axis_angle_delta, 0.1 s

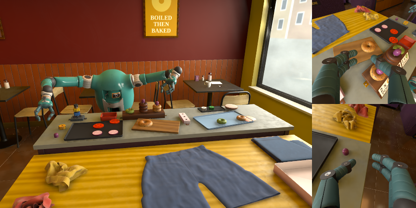R 733 -381 969, 77 11 -63, 28 -94 19, 38, tips 0 -28 146, 12 27 146, -12 27 147. L 539 456 1079, 63 -53 -57, -64 -77 0, 32, tips 0 25 146, 12 -24 146, -12 -24 147. Base. Camera 2066 269 1514, -94 7 -33, 8 100 0

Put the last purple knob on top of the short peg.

right position: 2.7 4.0 -2.1; rotation: -0.72 0.01 0.70 2.0; gripper: 3.8; thumb: 0.0 0.1 0.0; index: 0.0 0.0 0.0; middle: 0.0 0.0 0.0
left position: 0.0 0.0 0.0; rotation: 0.83 0.23 -0.51 0.1; gripper: 3.2; thumb: 0.0 0.0 0.0; index: 0.0 0.0 0.0; middle: 0.0 0.0 0.0
base: 0.0 0.0 0.0
